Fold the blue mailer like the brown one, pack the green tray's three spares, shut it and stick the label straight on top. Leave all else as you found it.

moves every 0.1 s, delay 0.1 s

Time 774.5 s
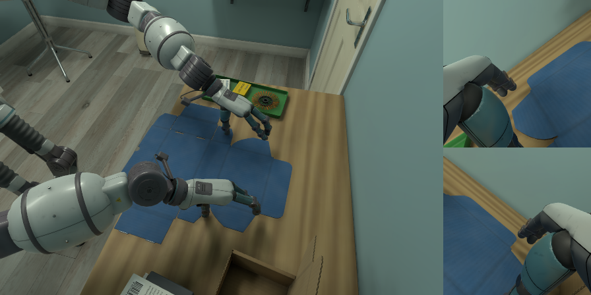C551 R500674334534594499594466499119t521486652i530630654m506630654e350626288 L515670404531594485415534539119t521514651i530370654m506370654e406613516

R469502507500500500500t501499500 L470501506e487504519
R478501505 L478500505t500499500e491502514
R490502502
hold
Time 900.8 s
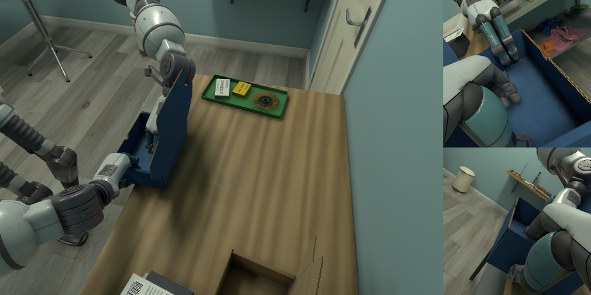C551 R429675358507594532520467592004t521547652i528572654m506572654e326614266 L447676396490600499525503597058t522481653i530402654m506403653e412600518

R500497499
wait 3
R501499499500500500500t503523491i501484493m501491495
R501501499498500501500t502519493i501487495m501492496
R501502499497500501500t502516494i501489495m501493496
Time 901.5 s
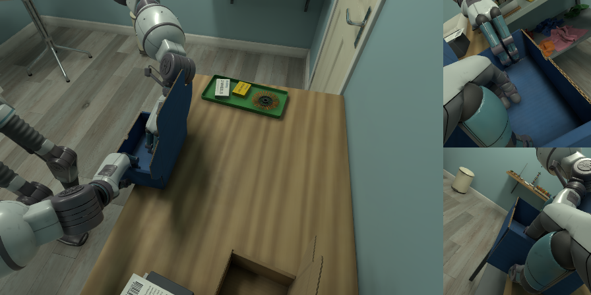C551 R429675358507595532520468592004t521547652i529572654m506572654e327614266 L447676396490600499525503597058t522480653i530402654m506403653e412600518

R501502500496500501500t501514495i500490496
R500503501495500501500t501512496m500494497
R500502501495500501500t500511496i499491497
R501502500496500501500i499492497
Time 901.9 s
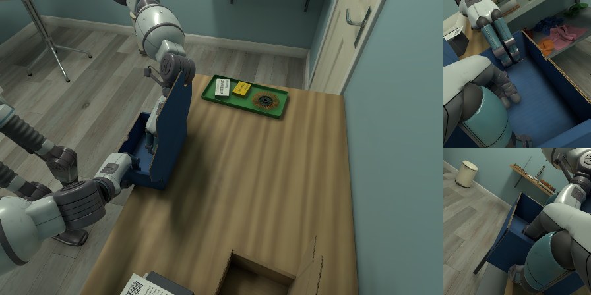C551 R429676359506597525521474594005t521547652i530572654m506572654e329612266 L447676396490600500525502597057t522480653i530402654m506402653e412599518

R501503500497500501500t500510497m500495498
hold
hold
R501504499t501509497i500493498 L499510503
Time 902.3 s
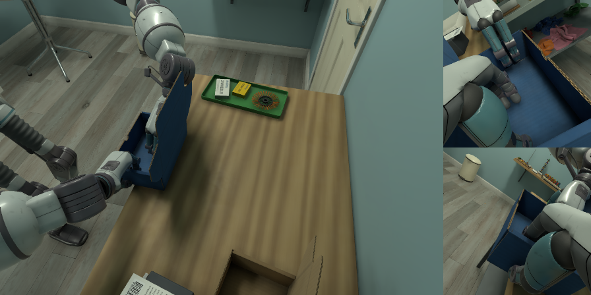C551 R429676359505597522521477595005t521547652i529572654m506572654e330612266 L447676396490600500525502597057t522480653i530402654m505402654e412600518

L499505503
L499486502500499501500t500503501i500499500m500499501e501491506
R501504500 L500465502500498501500e503480509
R500504500 L501448500500497500500t500502500i500499500e504474510
